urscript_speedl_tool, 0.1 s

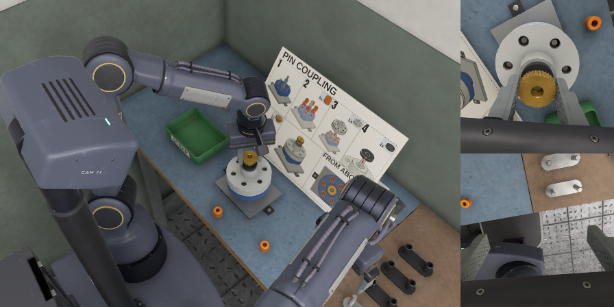R 208 857 374, 0 100 0, 57 0 -82, 110. L 48 978 710, 0 100 0, -99 0 -16, 38. Base. Camera 1133, 0 80 59, 100 0 0

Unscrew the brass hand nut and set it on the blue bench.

speedl(in_tool([0.000, 0.000, 0.000, 0.00, 0.00, 0.00]), a=5) # right
rq_move(0) # right
speedl(in_tool([0.000, -0.001, -0.003, 0.01, 0.00, -1.98]), a=5) # left
rq_move(197) # left
set_base([0.000, 0.000, 0.00])
